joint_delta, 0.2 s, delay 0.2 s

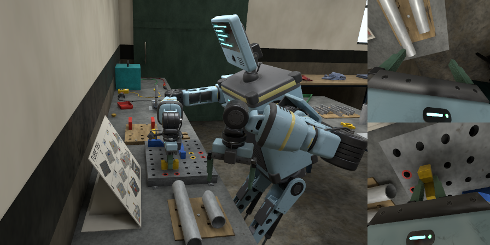R joints 108 4 -90 83 -96 89 86, 476 48 62, 0 0 -100, -12 -99 0, 24. L joints 150 83 -110 110 -80 104 -96, 392 466 214, 0 0 -100, -82 57 0, 110. Torso joints 435. Base. Camera 742 1139 649, -27 -91 -33, -96 27 4

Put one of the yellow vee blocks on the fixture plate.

R495499497497496496498476 L499499500498500499499500 B500500500
